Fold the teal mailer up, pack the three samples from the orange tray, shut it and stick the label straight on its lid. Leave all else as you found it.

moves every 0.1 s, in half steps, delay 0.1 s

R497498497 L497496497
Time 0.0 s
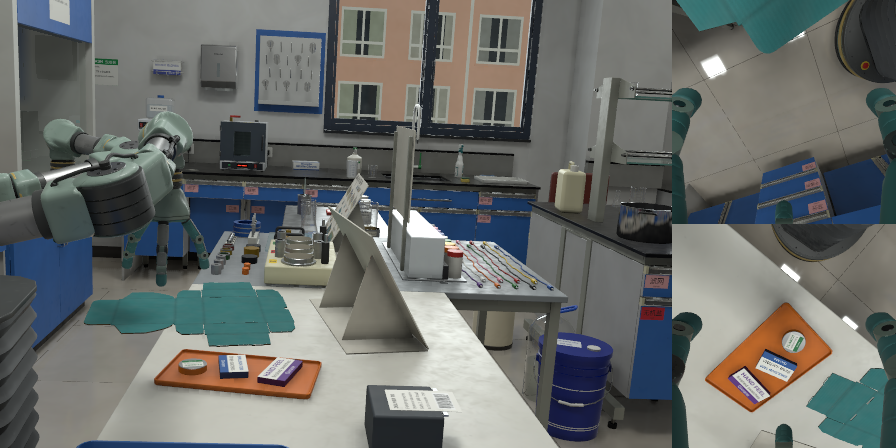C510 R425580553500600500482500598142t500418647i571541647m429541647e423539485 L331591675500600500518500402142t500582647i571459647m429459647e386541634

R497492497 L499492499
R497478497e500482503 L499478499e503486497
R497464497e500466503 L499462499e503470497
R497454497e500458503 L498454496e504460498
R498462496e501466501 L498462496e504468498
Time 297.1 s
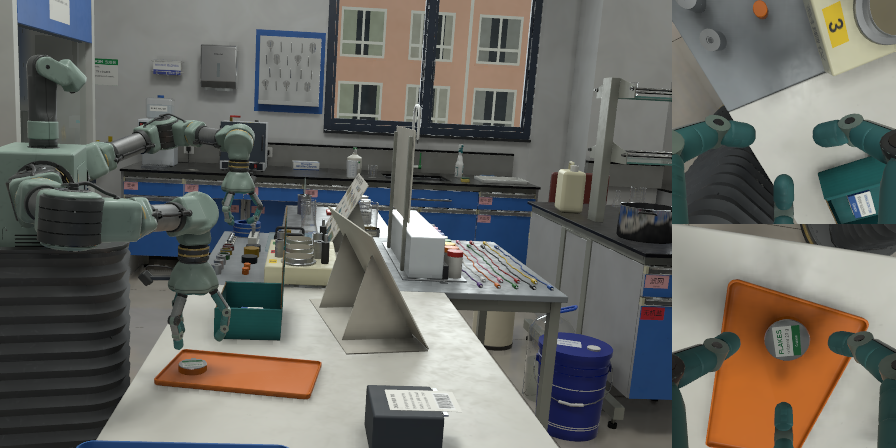C510 R435617568500600500534500594083t500450647i543525647m457524647e399551508 L433590733500600500598500517051t500534635i529483635m471483635e370530767

hold
R497496503
hold
hold
hold
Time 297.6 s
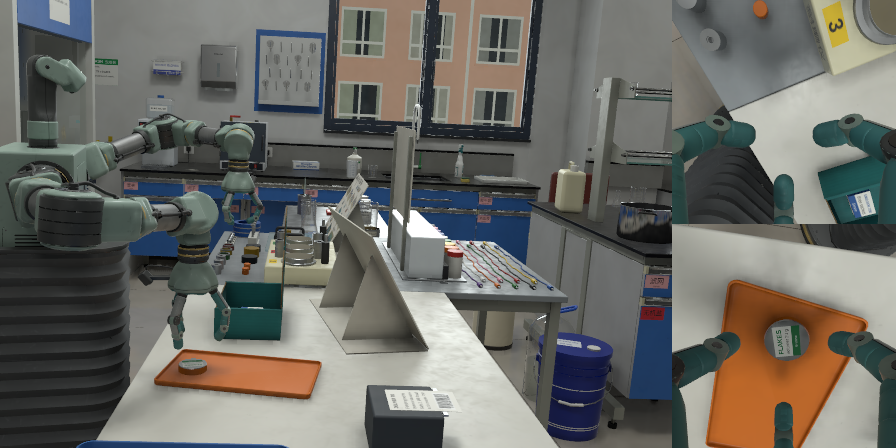C510 R435617568500600500534500594083t500450647i543525647m457524647e399551508 L432590733500600500598500517051t500534635i529483635m471483635e370530767

R497518500m501500500
R496538502t500504500i495497500m505497500
R496556502t500503500i497498500m503499500e510512504
R496558502t500503500i496498500m504498500e511512505
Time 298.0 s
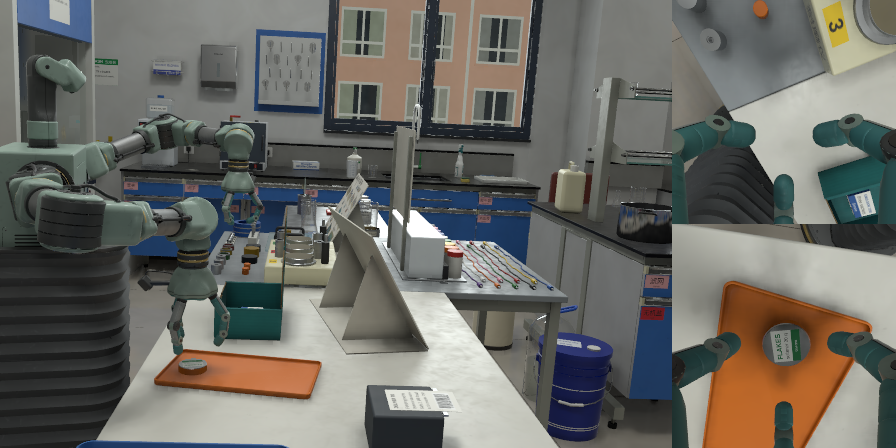C510 R435623569500600500534500594078t500453647i541523647m460523647e400552509 L432590733500600500598500517051t500534635i529483635m471483635e370530767

R496556502t500508499i491495498m509495498e511508508
R496552502t500502500i497498500m503498500
R496536502t500508499i491495498m509495498
Rt500498501i503502501m496502501
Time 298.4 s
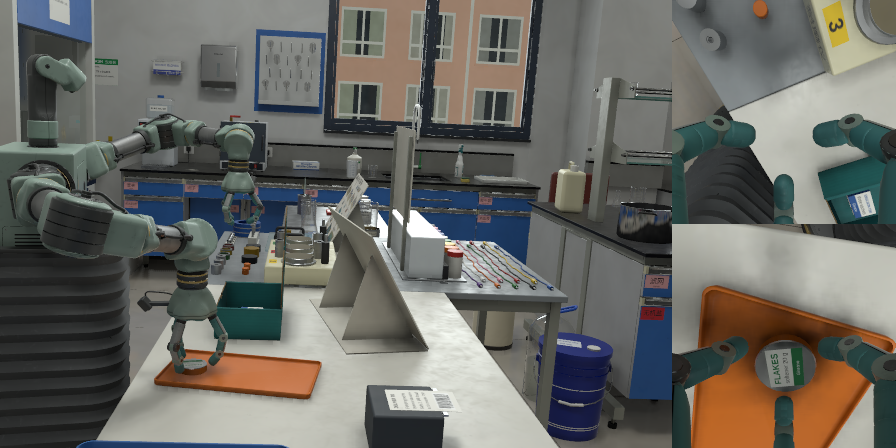C510 R435631569500600500534500594067t500457646i536520646m465520646e401554509 L432590733500600500598500517051t500534635i529483635m471483635e370530767

hold
Ri505503501
Rt500501500i502501501m499500500
hold
Rt500505500i497498501m504498500
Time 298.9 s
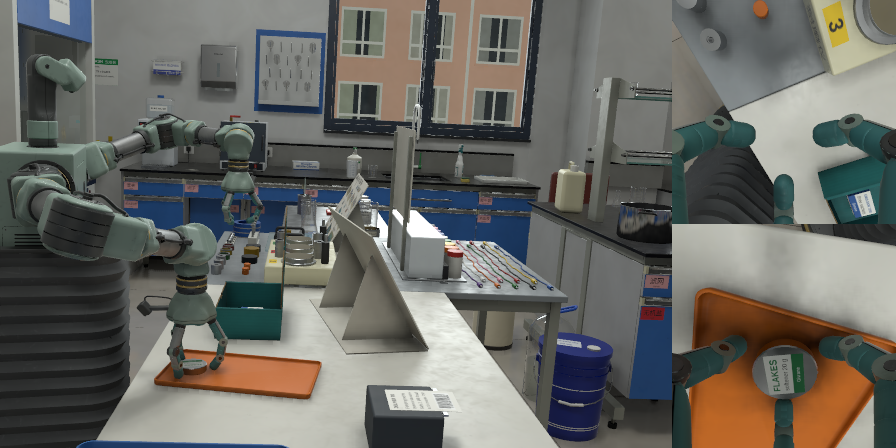C510 R435633569500600500534500594070t500456647i536521646m462521647e401554510 L432590733500600500598500517051t500534635i529483635m471483635e370530767

Rt500505500i496498500m504498500
Rt500505500i496498500m504498500
Rt500506500i495497500m504498500
Ri496497500m504498500
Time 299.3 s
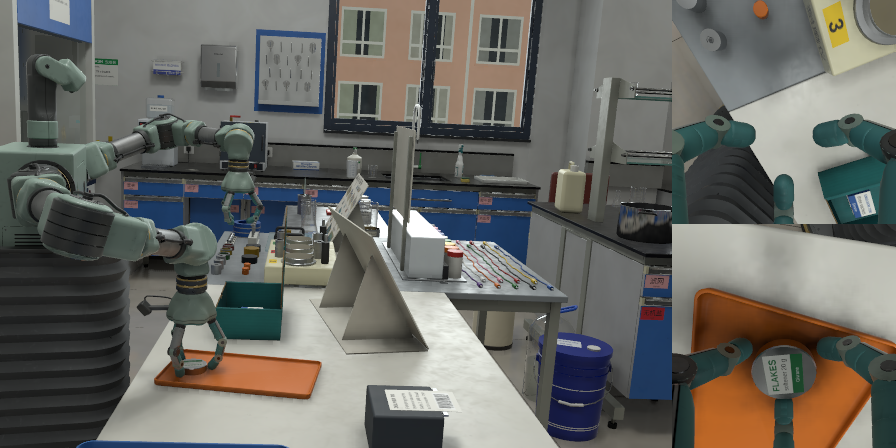C510 R434632569500600500534500594062t500462647i534520647m466519647e401554510 L432590733500600500598500517051t500534635i529483635m471483635e370530767

Ri496497500m504498500
Rt500504499i495497499m505497499
Rt500509497i489494497m511494497
Rt500514495i484491494m516491494
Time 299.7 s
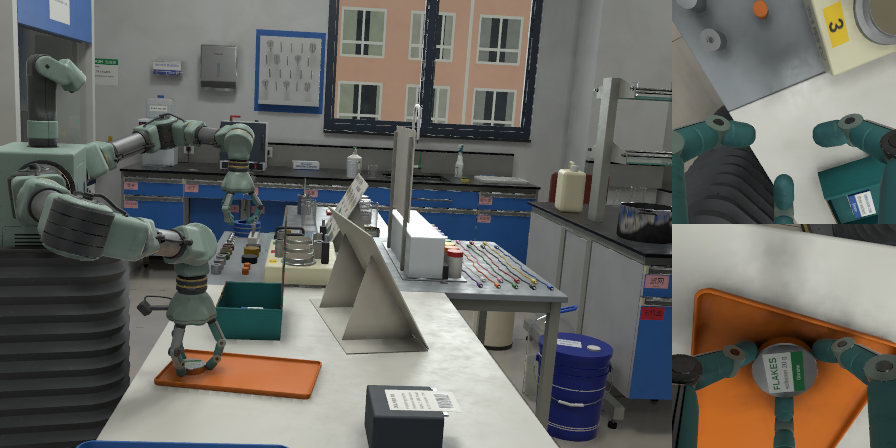C510 R435633569500600500534500594053t500466647i530517646m470518647e401554510 L432590733500600500598500517051t500534635i529483635m471483635e370530767

R499498499m516490494
hold
Ri485492495
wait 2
R499466501
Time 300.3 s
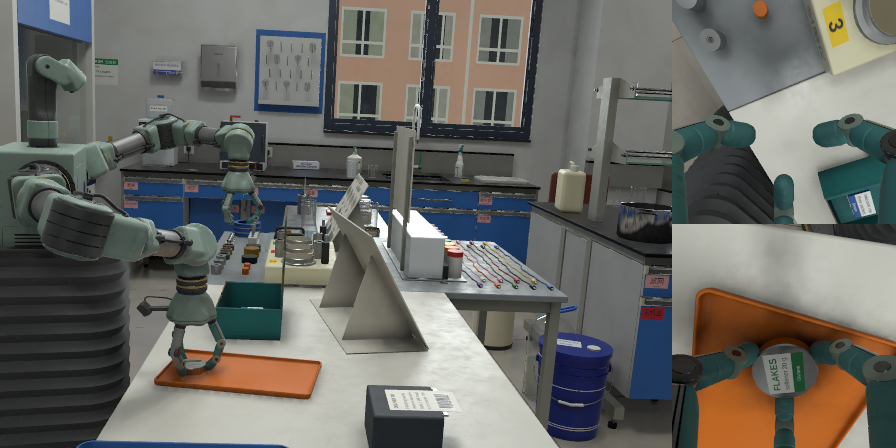C510 R435633569500600500534500594050t500468646i529517646m471517646e401554510 L432590733500600500598500517051t500534635i529483635m471483635e370530767

R500438508
R509424542500494500500
R519432582500488500500
R528444613500482500500
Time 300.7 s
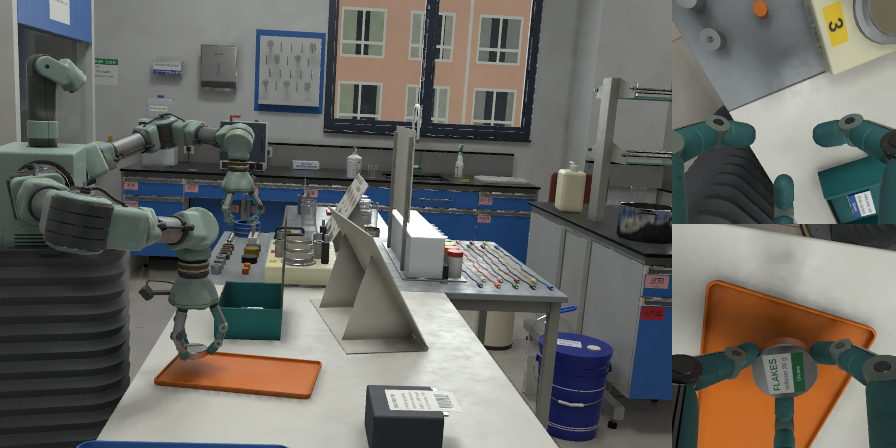C510 R436622574501600500531500595050t500468646i529517646m471517646e405551512 L432590733500600500598500517051t500534635i529483635m471483635e370530767

R531452627500482500500
R531458630500482500500e603464604
R531464630500482500500
R531468630500482500500
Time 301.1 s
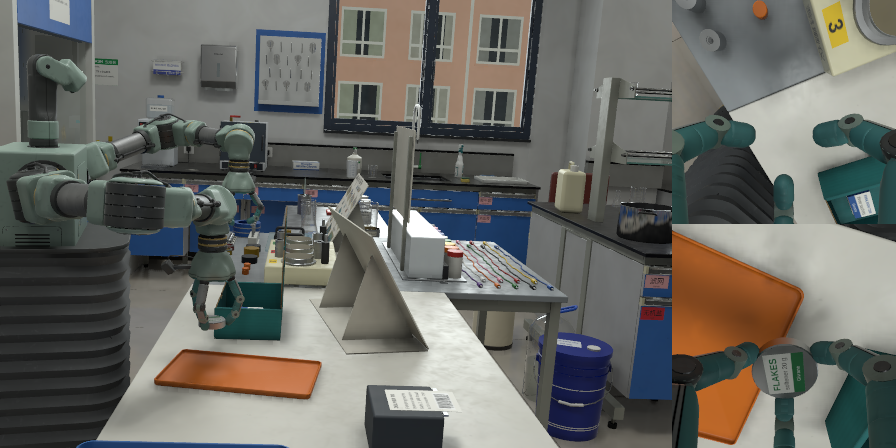C510 R441616594500600500522500598050t500468646i529517646m471517646e419547525 L433590733500600500598500517051t500534635i529483635m471483635e370530767

R531472630500480500500m515489494
R532476631503480500500
R532482631503480500500
R532488631501480499500
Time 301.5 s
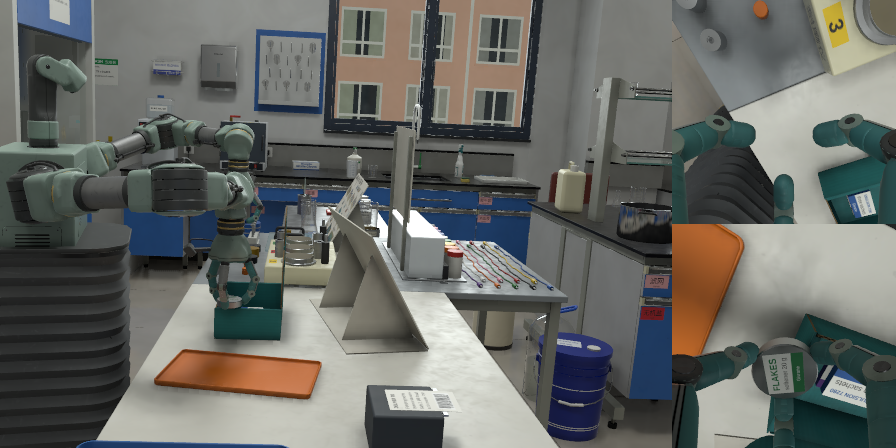C510 R447612616500600500510500599050t500468646i528517646m471517646e433543545 L432590733500600500598500517051t500534635i529483635m471483635e370530767

R530494631500480500500
R531498630501482499500
R529508622501482499500
R520532583
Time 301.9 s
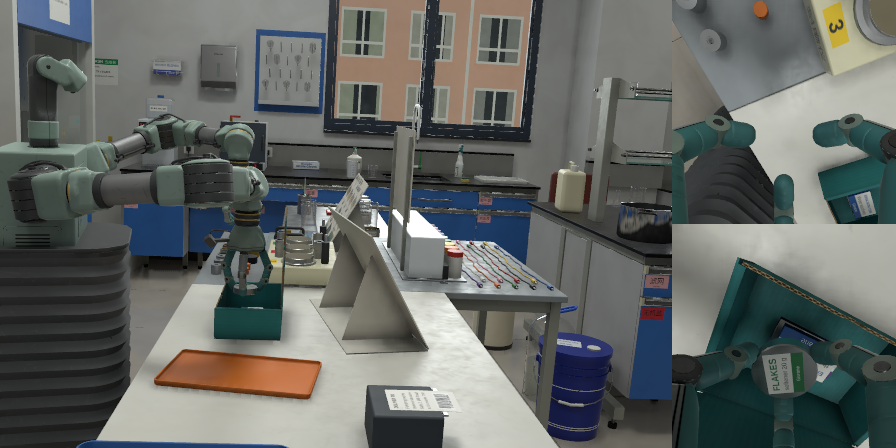C510 R453611642500600500498500600050t500468646i528517646m471517646e441542573 L432590734500600500598500517051t500534635i529483635m471483635e370530767

R508556541
R502564507i487491495
R498558496
R498544496
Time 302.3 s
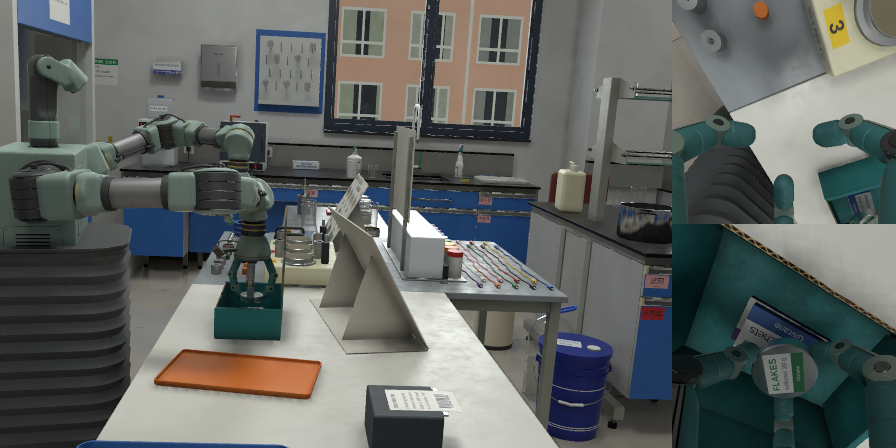C510 R454621648500600500495500600050t500468646i529516646m471517646e443549579 L432590734500600500598500517051t500534635i529483635m471483635e370530767

R497532497
R499518499
Re500500503
hold
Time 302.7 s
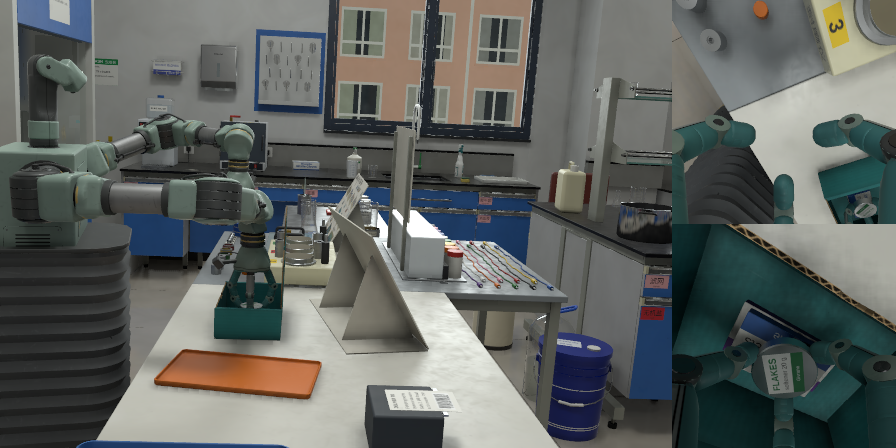C510 R454626647500600500495500600050t500468646i529516646m471517646e443552579 L432590734500600500598500517051t500534635i529483635m471483635e370530767

hold
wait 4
R500498497
hold
hold
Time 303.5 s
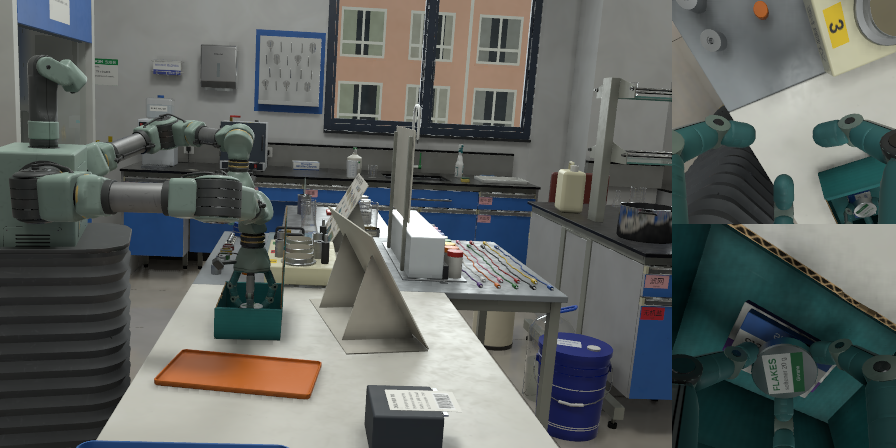C510 R455626647501600500495500600050t500468646i529516646m471517646e443551579 L432590734500600500598500517051t500534635i529483635m471483635e370530767

hold
Rt500509498i490493497m512492496
Rt500503499i496498499m504497499
Rt500499500i501500500m499500500
Rt500498500i502501500m498501500
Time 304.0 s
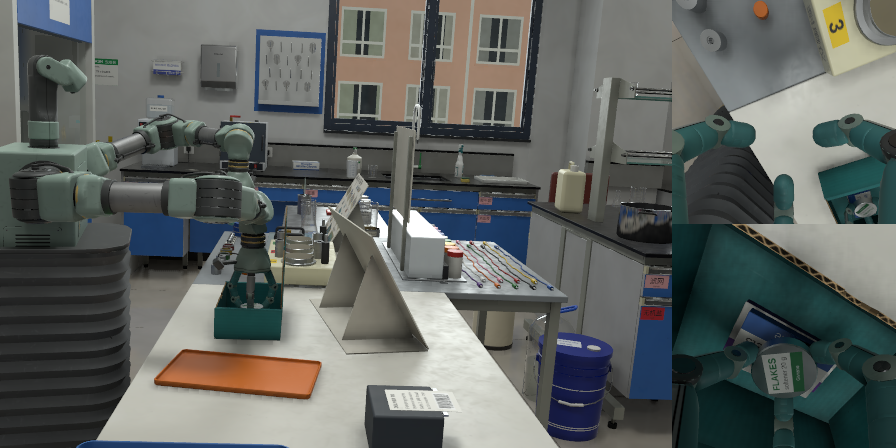C510 R455626647500600500495500600051t500467646i529516646m470517646e443551579 L432590734500600500598500517051t500534635i529483635m471483635e370530767

Rt500497500i503502500m497502500
Rt500496500i503502500m497502500
Rt500492500i506504500m494504500
Rm495503500
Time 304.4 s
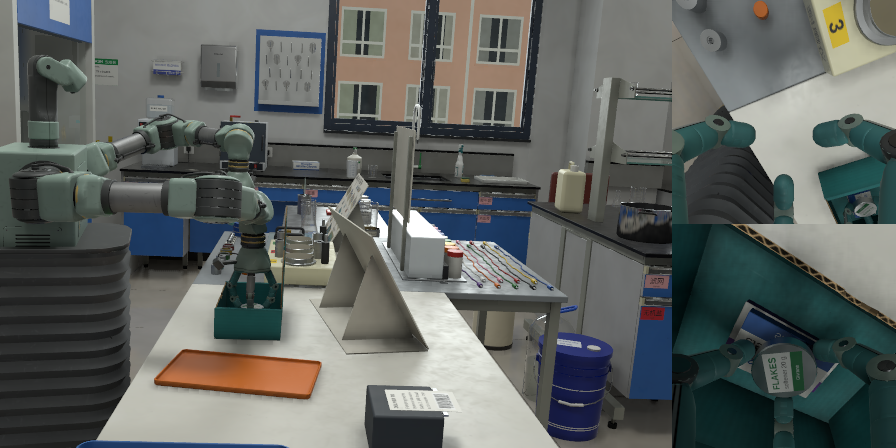C510 R455626647500600500495500600059t500463646i532518646m467519646e443551579 L432590734500600500598500517051t500534635i529483635m471483635e370530767

hold
hold
R497492497
R497468497
R497440497
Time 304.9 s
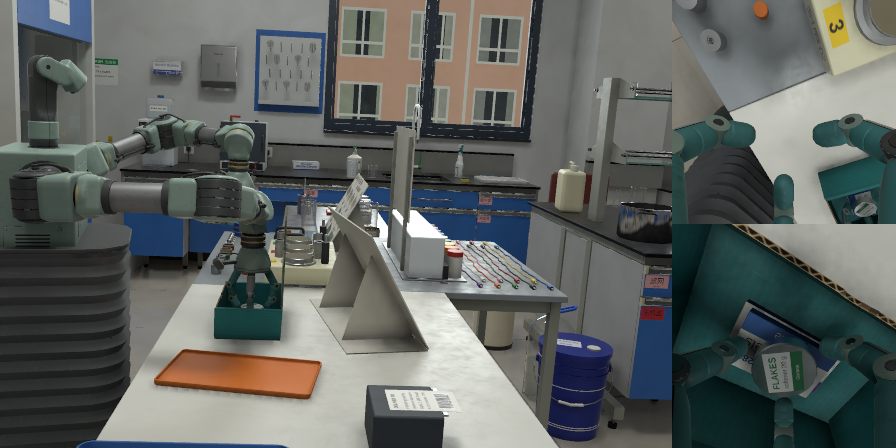C510 R455626647500600500495500600069t500457646i536521646m463521646e443551579 L432590734500600500598500517051t500534635i529483635m471483635e370530767

R499418499
R499414499
R499438499
hold
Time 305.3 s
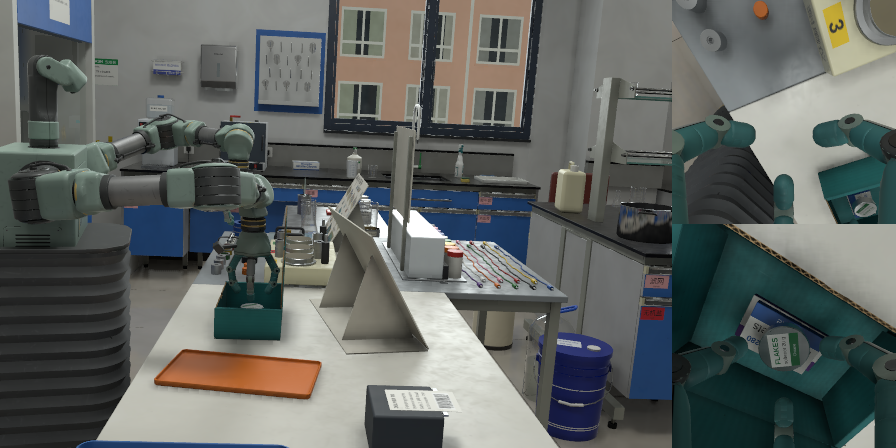C510 R455614647501600500495500600069t500457646i537521646m463521646e442544579 L432590734500600500598500517051t500534635i529483635m471483635e370530767

hold
hold
R491462495
R486428489
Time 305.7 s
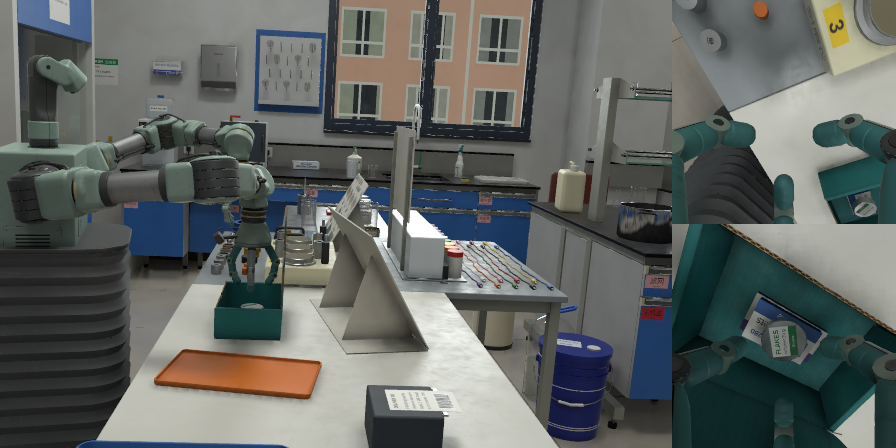C510 R455611647500600500495500600069t500457646i537521646m463521646e442541579 L432590734500600500598500517051t500534635i529483635m471483635e370530767

R484410462
R486422428
R491436397
R495444378
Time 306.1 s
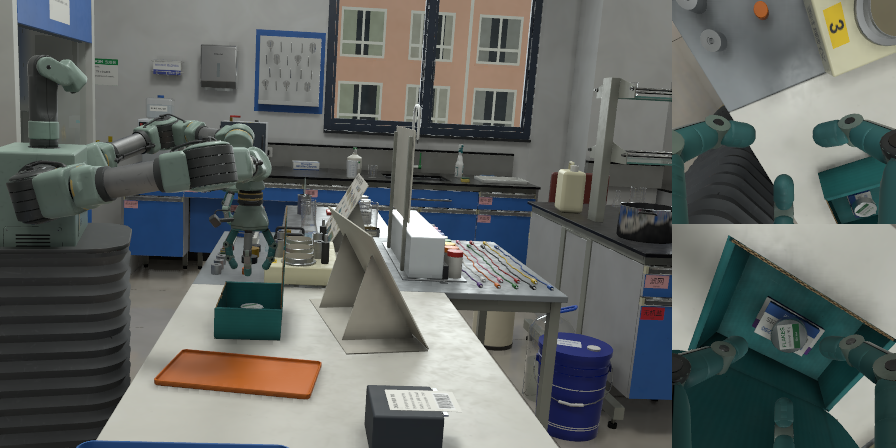C510 R453599642501600500495500600069t500457646i537521646m463521646e440534573 L432590734500600500598500517051t500534635i529483635m471483635e370530767

R495448370
R495450370
R495448370
R495452378
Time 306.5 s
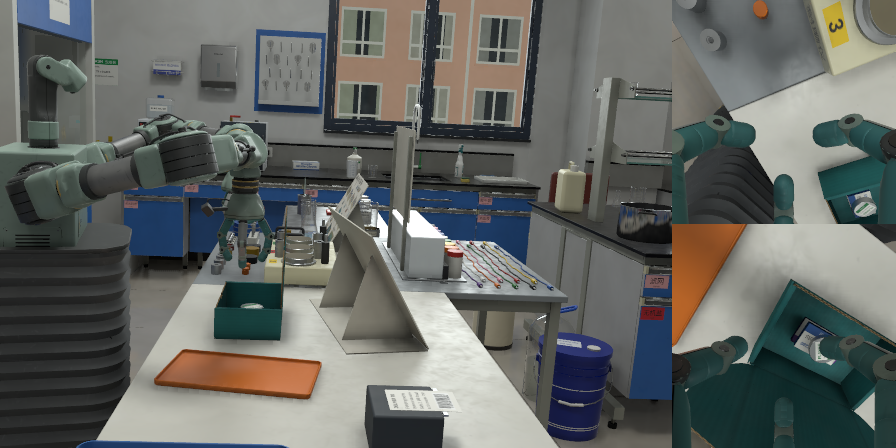C510 R452589621501600500495500600069t500457646i537521646m463521646e433529553 L432590733500600500598500517051t500534635i529483635m471483635e370530767

R494464414
R495482456
hold
hold
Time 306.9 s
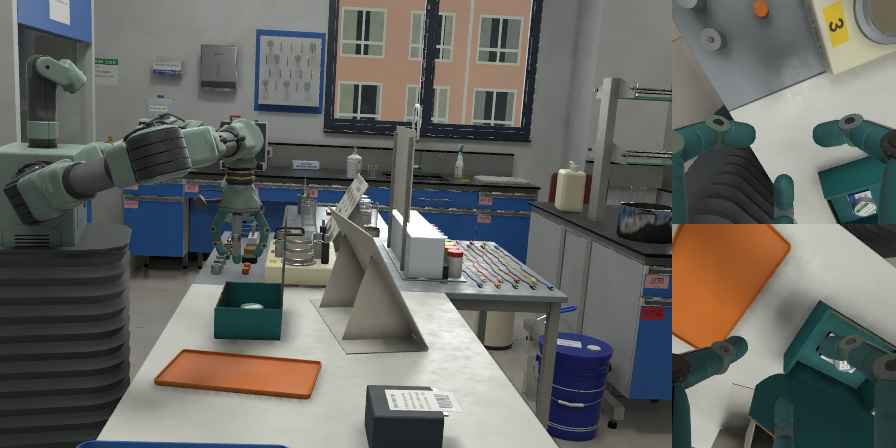C510 R452583604501600501495499600069t500457646i537521646m463521646e425527539 L432590733500600500598500517051t500534635i529483635m471483635e370530767

hold
hold
hold
B496500495
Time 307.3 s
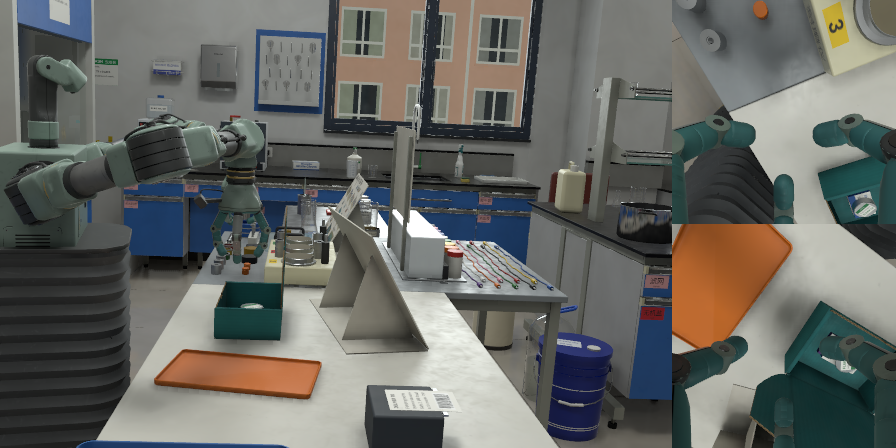C510 R452583605500600500495500600069t500457646i537521646m463521646e425527539 L432590733500600500598500517051t500534635i529483635m471483635e370530767

B485501481
B471503463
B460505449
B456506444
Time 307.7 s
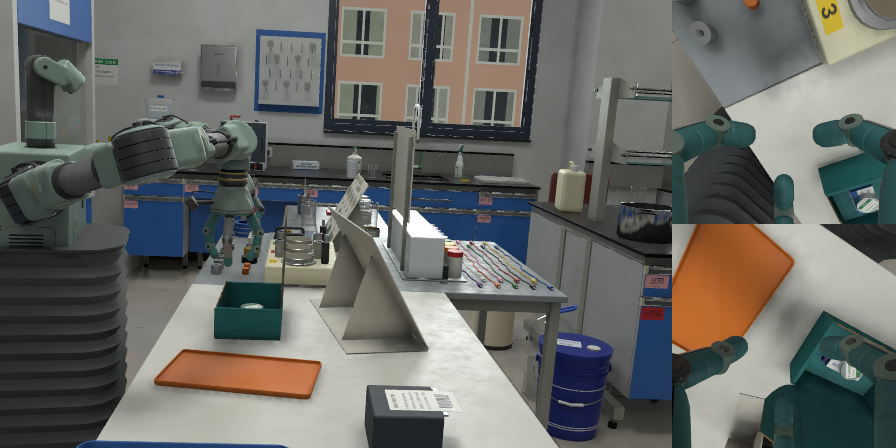C510 R446584598500600500500500600069t500457646i537521646m463521646e414527533 L433591727499600500599501512051t500534635i529483635m471483635e371530764

B459505448
B469503461
B485501481
hold
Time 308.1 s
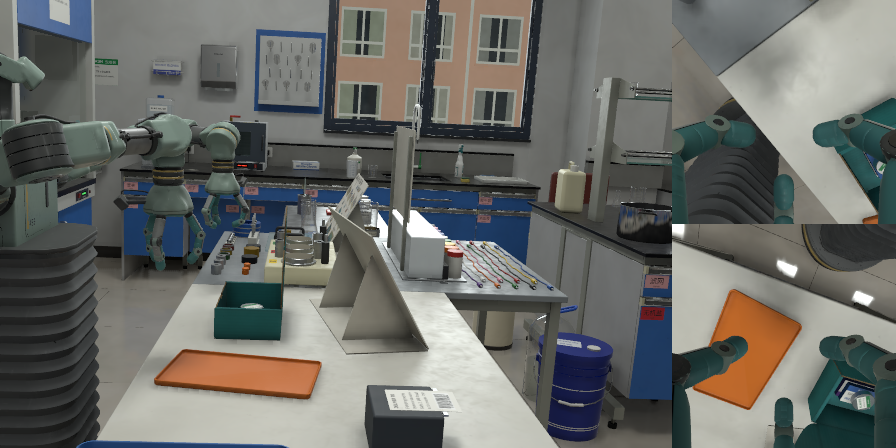C510 R419582578501600500515499599069t500457646i537521646m463521646e382527520 L425589709501600500600499498051t500534635i529483635m471483635e373530754

hold
hold
hold
hold
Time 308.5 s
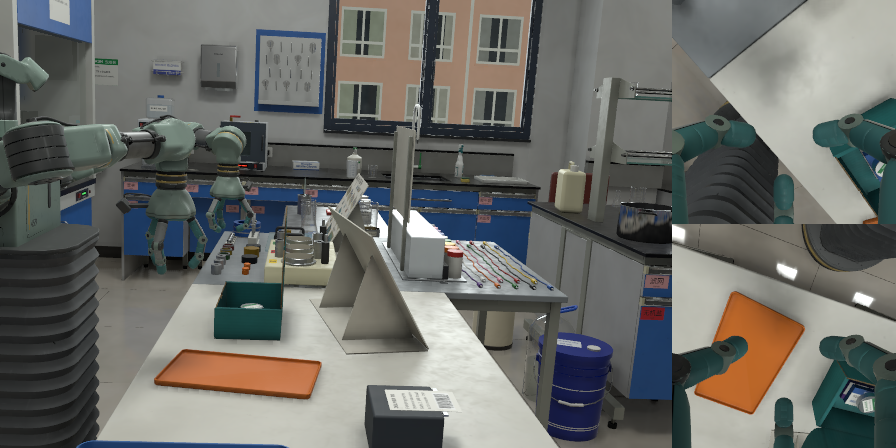C510 R422584579500600500516500599069t500457646i537521646m463521646e381527520 L429591709499600500600501497051t500534635i529483635m471483635e373530753

hold
hold
hold
hold
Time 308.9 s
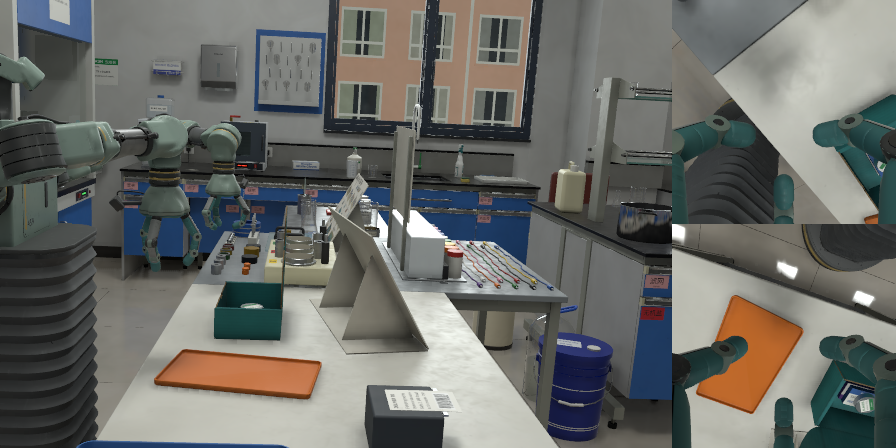C510 R419583578501600500515500599069t500457646i537521646m463521646e380527520 L426590708500600500600500497051t500534635i529483635m471483635e373530754

hold
hold
hold
hold
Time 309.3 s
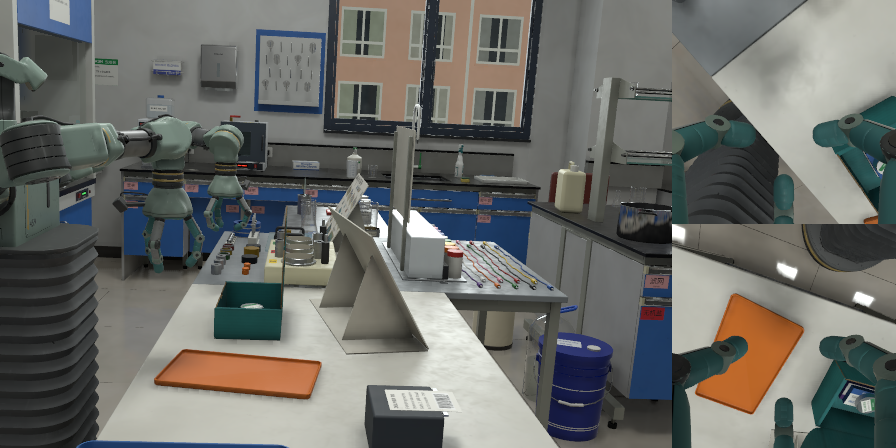C510 R420583578500600500515500599069t500457646i537521646m463521646e380527520 L427590708500600500600500497051t500534635i529483635m471483635e373530754

R499500501
R502500504503498500500
R504500507504496498500
R506498511507492496500
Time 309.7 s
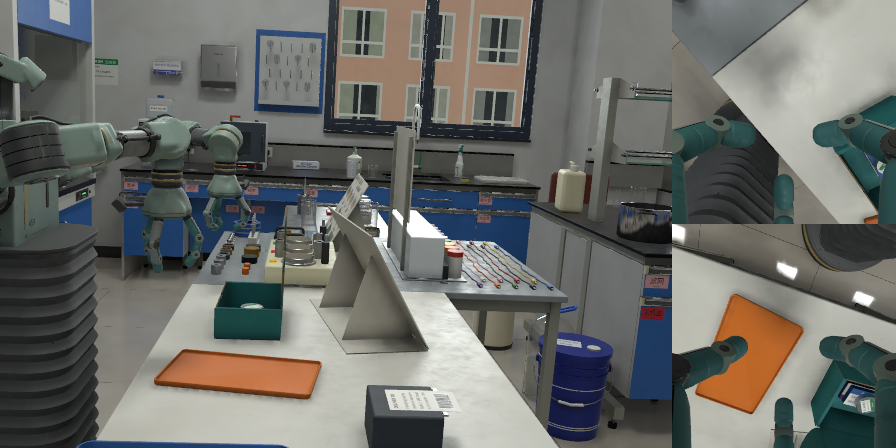C510 R420583579500600501515499599069t500457646i537521646m463521646e380527520 L427590708500600500600500497051t500534635i529483635m471483635e373530754

R507500515510490496500e503502503
R508500521511488494500e503502503
R510500524514488494500e503502503 L497498500
R513500529515486493500e504506501
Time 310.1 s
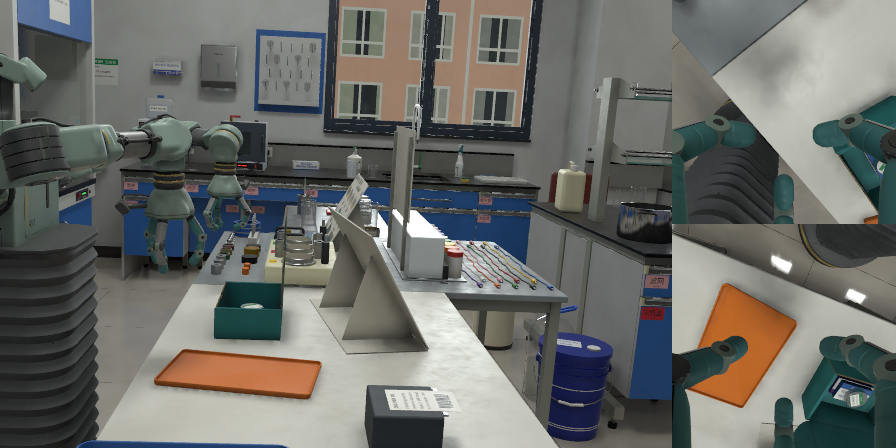C510 R422584582503600506509494599069t500457646i537521646m463521646e380527520 L427590708500600500600500497051t500534635i529483635m471483635e373530754

R516498532520484491500e504506501
R518498536521482490500e506510500
R519494541524482487500e504512498
R519494546527482484500e504512498
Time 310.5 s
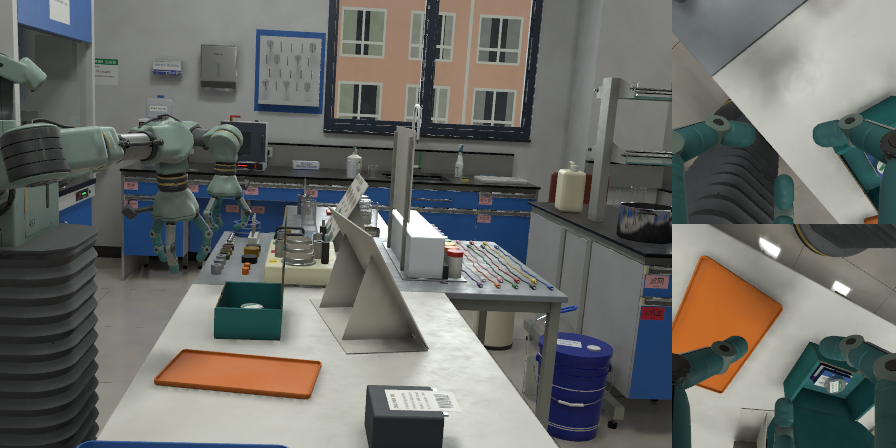C510 R425584587506598516500484599069t500457646i537521646m463521646e381528520 L427590708500600500600500497051t500534635i529483635m471483635e373530754

R524490550529482484500e504514498
R525486555531480482500e504512498
R527480556534480480500e504514498
R528474557536480477500e503516497
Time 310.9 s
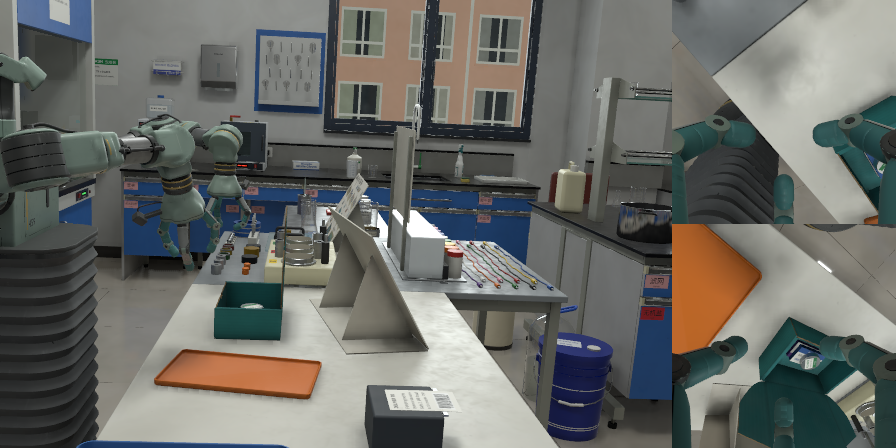C510 R429583596512594533487468594069t500457646i537521646m463521646e381530519 L427590708500600500600500497051t500534635i529483635m471483635e373530754

R529468559538482475500e503516497
R532462559539484474500e504516498
R535454559542486471500e504516498
R538446556543490469500e503516497
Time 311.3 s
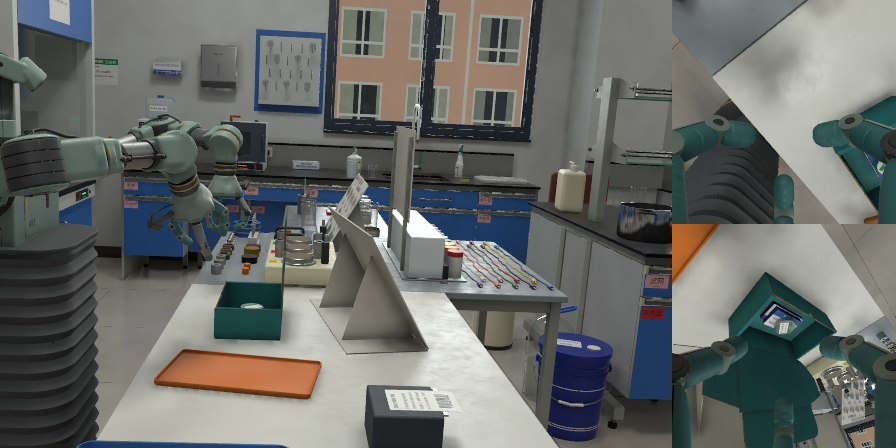C510 R436577608520580557470450581069t500457646i537521646m463521646e381532518 L427590708500600500600500497051t500534635i529483635m471483635e373530754

R539440552545492465500e503518497
R542432546546496464500e503518497
R545426537546498461500e503520497
R547418529546504461500e504520498
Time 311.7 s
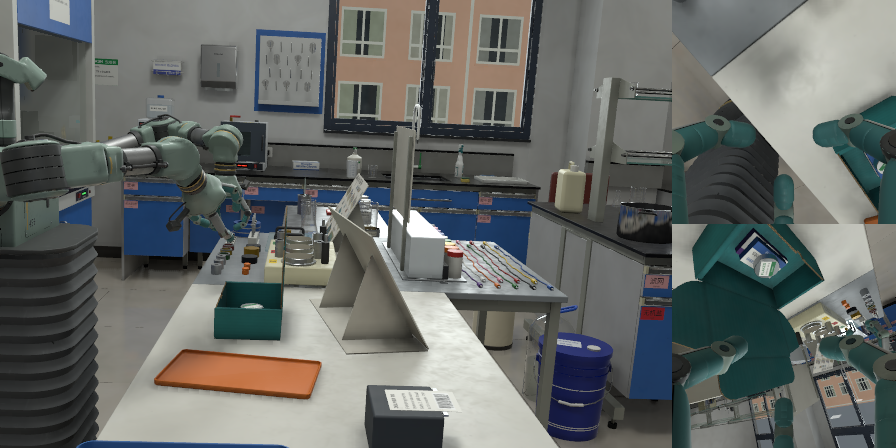C510 R442568617529560574456439566069t500457646i537521646m463521646e381534518 L427590708500600500600500497051t500534635i529483635m471483635e373530754

R550414517544508459500e504520498
R552408506546514458500e504520498
R555402495544516454500e504520498
R552394486540520447500e506520500
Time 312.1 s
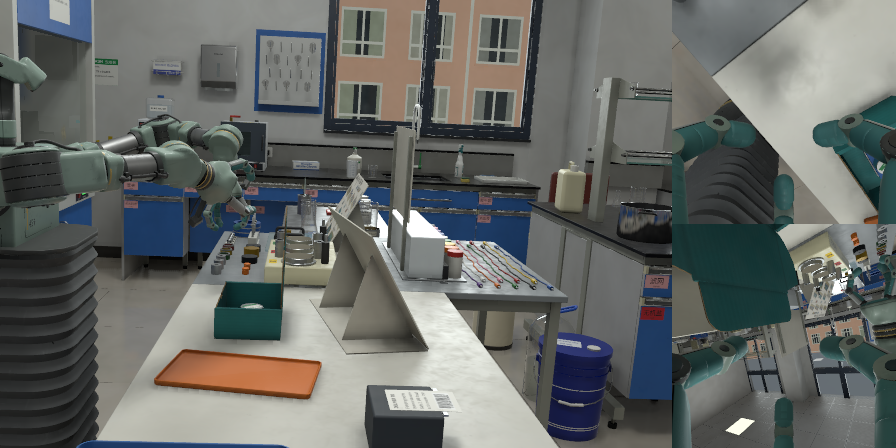C510 R452552622543530585444435551069t500457646i537521646m463521646e381537517 L427590708500600500600500497051t500534635i529483635m471483635e373530754

R545386482530520437500e507514507
R535386481517522433500e509508505
R526394478506526433500e509502508
R528404474497534436500e509500508
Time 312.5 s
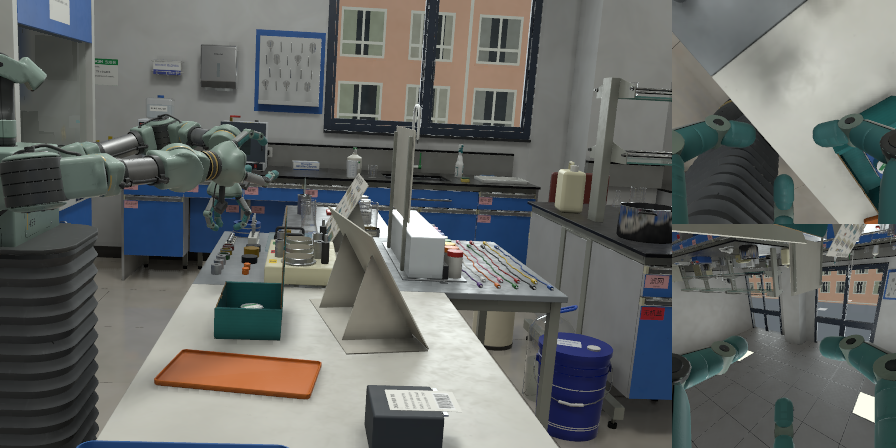C510 R461531619557493582427450547069t500457646i537521646m463521646e381538517 L427590708500600500600500497051t500534635i529483635m471483635e373530754

R530412465492542439500e509500508
R533424460488546447500e509498508
R533432454483550454500e510494513
R533442448478554459500e509494511
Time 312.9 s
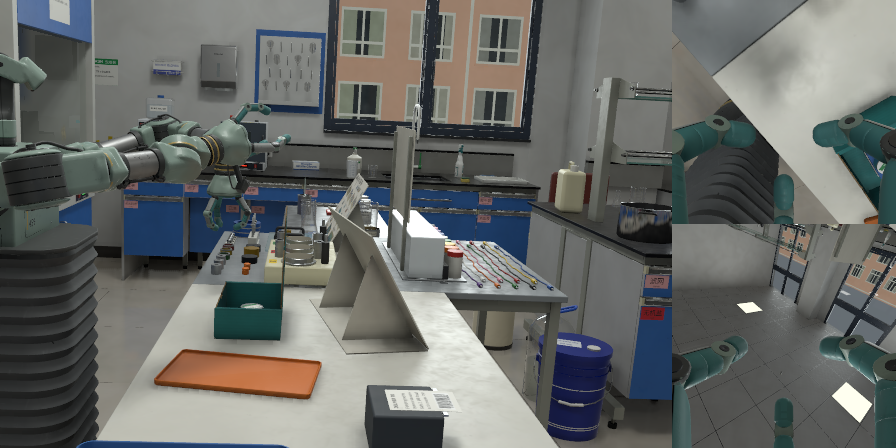C510 R467517613568476569427476563069t500457646i537521646m463521646e382537518 L427590708500600500600500497051t500534635i529483635m471483635e373530754

R533454446474556467500e509494511
R533464443468558472500e510492513
R531476441464558480500e510492513
R530486440459558488500e509492511
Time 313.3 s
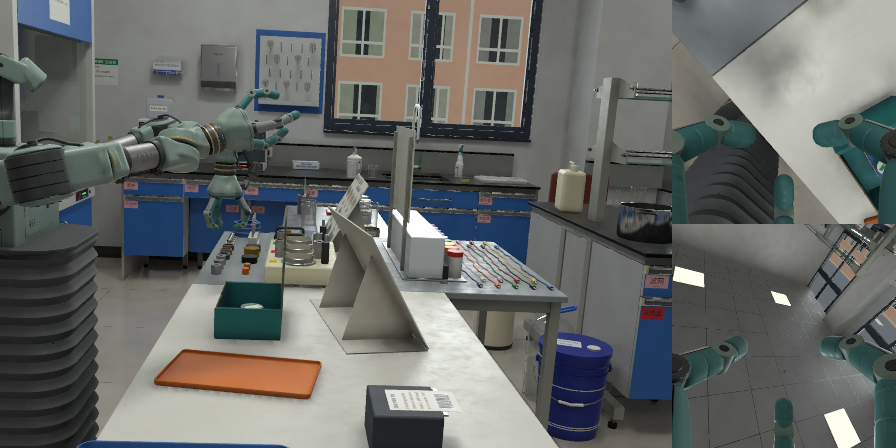C510 R475508602582468546452504588069t500457646i537521646m463521646e383535519 L427590708500600500600500497051t500534635i529483635m471483635e373530754

R526498441455556495500e509494511
R523506442450554500500e507494510
R517512444448550505500e507494510
R514518447445548511500e509494511
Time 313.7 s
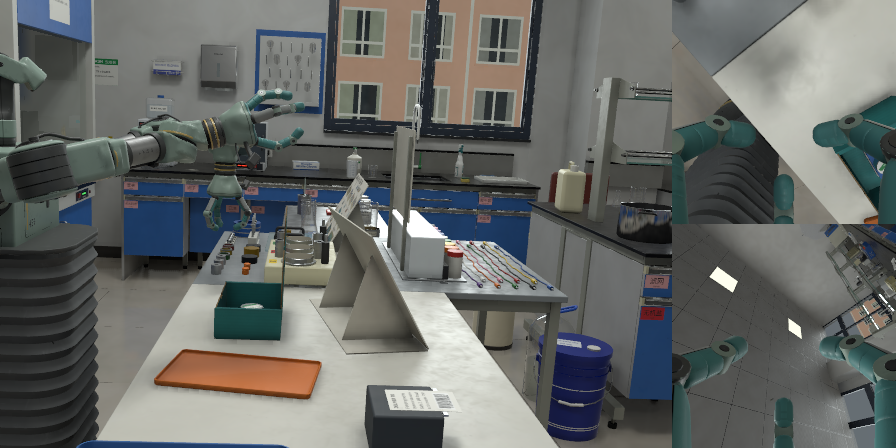C510 R480508591593474525483531594069t500457646i537521646m463521646e383534520 L427590708500600500600500497051t500534635i529483635m471483635e373530754

R509524453442544517500e509494511
R505530457441538521500e509494511
R499532460440532525500e507494510
R496534463438528527500e507494510
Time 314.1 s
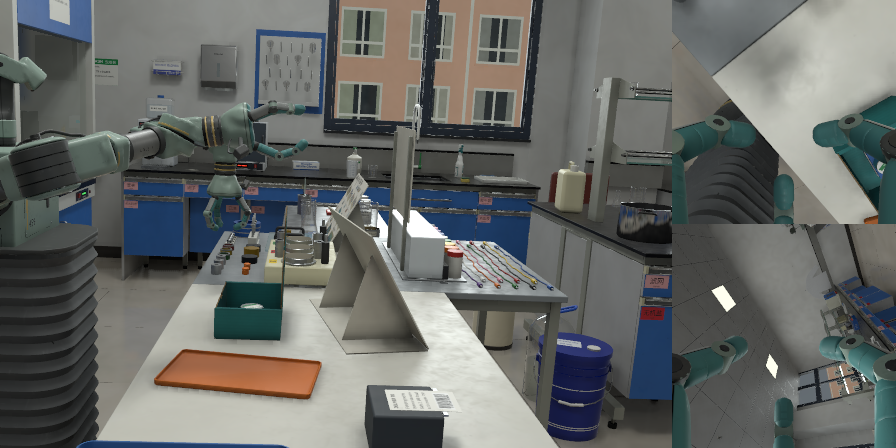C510 R483514582599489507501561579069t500457646i537521646m463521646e384533521 L427590708500600500600500497051t500534635i529483635m471483635e373530754

R494536466438524530500e507494510
R489536471440520531500e507496510
R487536473441514532500e506496508
R484534476444510532500e504496507
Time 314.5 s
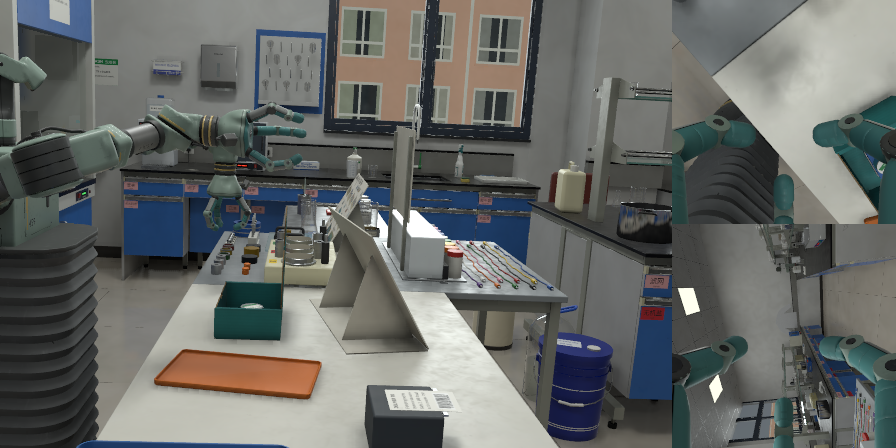C510 R482520577600504496499583555069t500457646i537521646m463521646e385532522 L427590708500600500600500497051t500534635i529483635m471483635e373530754

R483534481447506532500e506494508
R480530483450504532500e507496510
R480530486451502531500e507496510
R479526488454498531500e504496507
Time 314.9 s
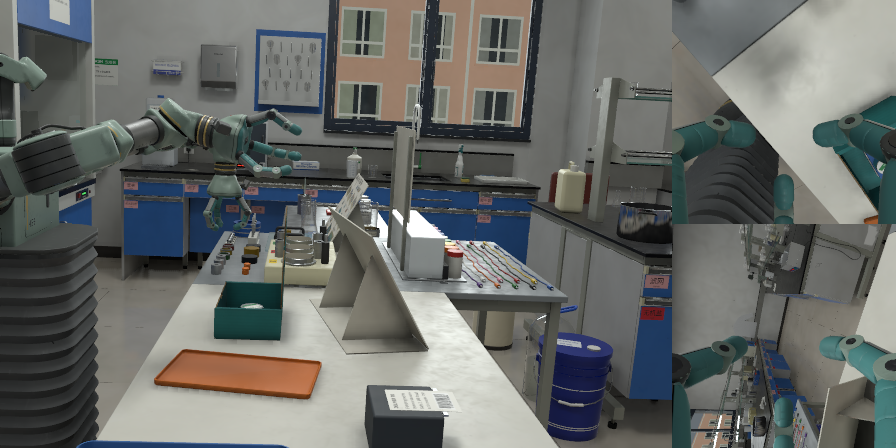C510 R480527573597520487484595526069t500457646i537521646m463521646e385531523 L427590708500600500600500497051t500534635i529483635m471483635e373530754

R480524489457496528500e504496507
R479520491461496526500e506496508
R480518492465496525500e506496508
R481514493469494523500e506496508
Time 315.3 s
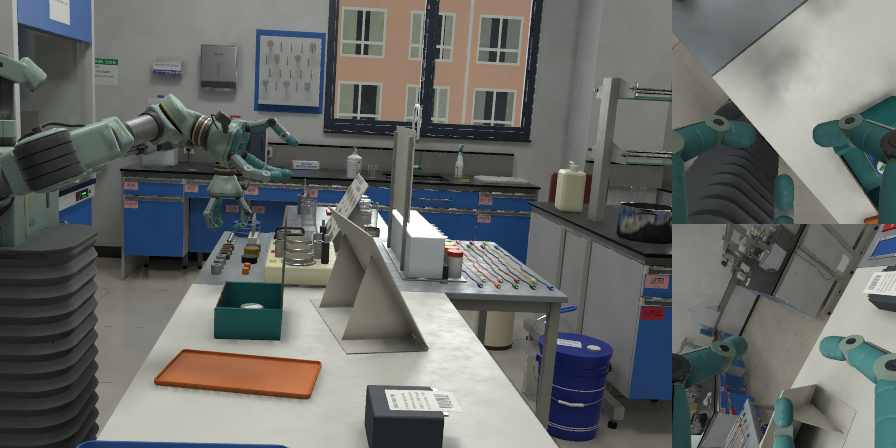C510 R476532571593532482468595499069t500457646i537521646m463521646e385530524 L427590708500600500600500497051t500534635i529483635m471483635e373530754

R484512493472494520500e504496507
R486510495476494516500e506502506
R487508496480496515500
R489506497486496512500
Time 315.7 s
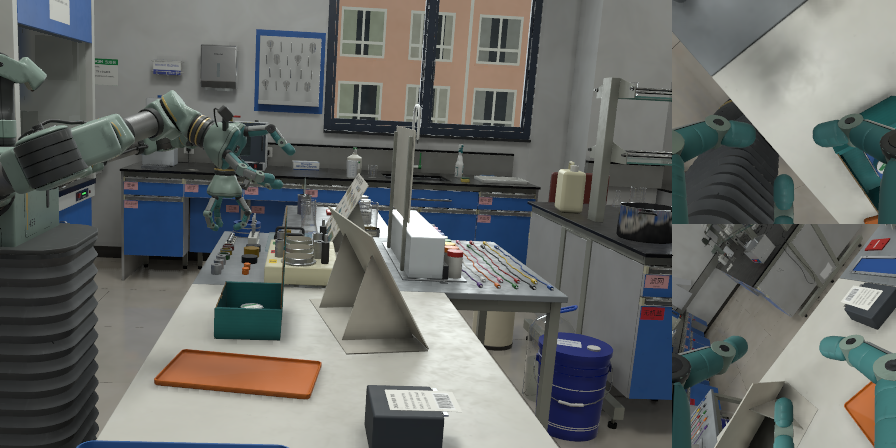C510 R474535569589540478456587480069t500457646i537521646m463521646e385529524 L427590708500600500600500497051t500534635i529483635m471483635e373530754

R490504499489496509500
R493502499
hold
R496498499499500501500
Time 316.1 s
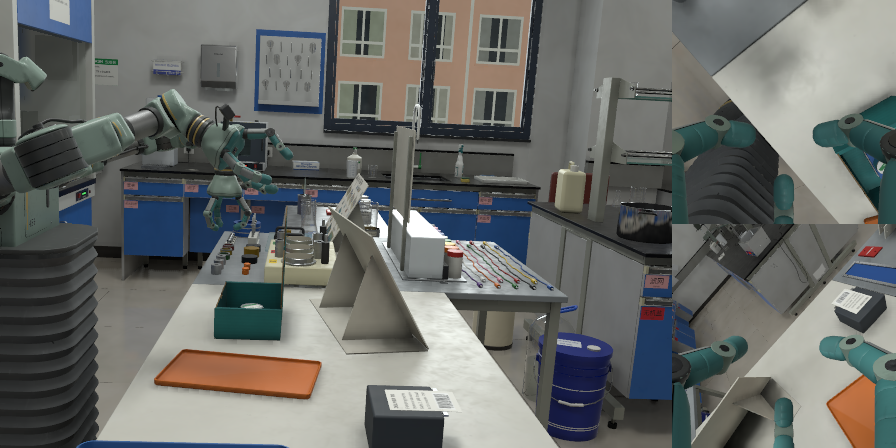C510 R472536569587543477452584474069t500457646i537521646m463521646e385529524 L427590708500600500600500497051t500534635i529483635m471483635e373530754

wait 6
R496496502
hold
hold
hold
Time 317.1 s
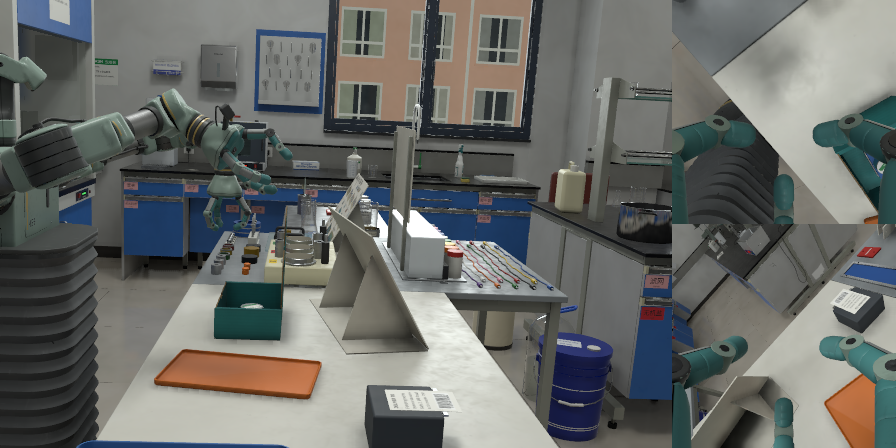C510 R472536569587543477452583473069t500457646i537521646m463521646e385528524 L427590708500600500600500497051t500534635i529483635m471483635e373530754

hold
Rt500496502i504503502m496502502
Rt500484503i514508503m486508503
Rt500472502i523513502m475514502
Rt500467499i525514500m475515500
Ri523513497m478513497
